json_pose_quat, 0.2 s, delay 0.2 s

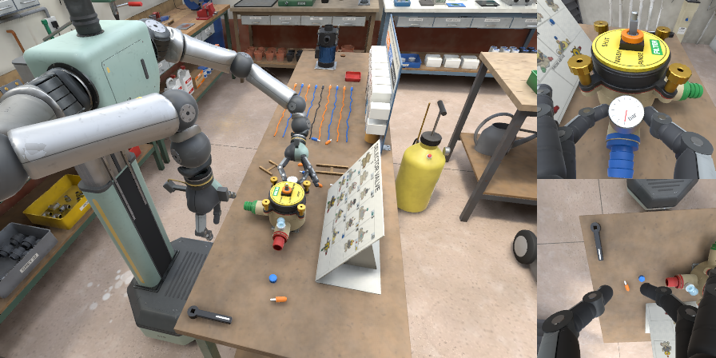R 452 -298 289, 1 0 -100, -1 100 0, 32, tips 0 -26 145, 23 98 133, 0 24 147, -23 103 129. L 583 104 114, 1 -88 -48, -100 -1 0, 36, tips 0 27 144, 23 -89 140, 0 -27 146, -23 -89 140. Base. Camera 723 -735 857, -20 73 -65, 97 23 -5
{"right": {"position": [0.452, -0.298, 0.289], "rotation": [0.005, -0.006, 1.000, 0.001], "gripper": 0.032, "thumb": [0.000, -0.026, 0.145], "index": [0.023, 0.098, 0.133], "middle": [0.000, 0.024, 0.147], "ring": [-0.023, 0.103, 0.129]}, "left": {"position": [0.583, 0.104, 0.114], "rotation": [0.359, 0.609, -0.607, 0.363], "gripper": 0.036, "thumb": [0.000, 0.027, 0.144], "index": [0.023, -0.089, 0.140], "middle": [0.000, -0.027, 0.146], "ring": [-0.023, -0.089, 0.140]}, "base": [0.000, 0.000, 0.000]}

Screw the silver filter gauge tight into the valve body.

{"right": {"position": [0.452, -0.299, 0.289], "rotation": [0.005, -0.006, 1.000, 0.002], "thumb": [0.000, -0.025, 0.145], "index": [0.023, 0.103, 0.129], "ring": [-0.023, 0.102, 0.129]}, "left": {"position": [0.585, 0.104, 0.114], "rotation": [0.384, 0.562, -0.653, 0.333], "thumb": [0.000, 0.028, 0.144], "index": [0.023, -0.089, 0.141]}}
